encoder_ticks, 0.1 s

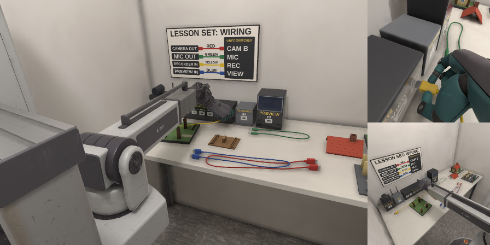R joints -11 86 161 -38 -65 111, 802 40 41, 46 14 -88, 18 -98 -6, 0, tips 17 34 104, 20 60 104, 7 33 70, -8 29 64, -17 31 56. Torso joints 580. Base. Camera -276 -492 596, 73 54 -43, 56 -82 -8
1926,3028,161,1616,1307,3310,0,17,34,104,20,60,104,7,33,70,-8,29,64,-17,31,56,580,0,0,2048

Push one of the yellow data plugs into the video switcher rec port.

1927,3028,158,1617,1307,3309,0,19,48,95,22,46,95,7,33,70,-8,29,63,-17,31,57,580,0,0,2048
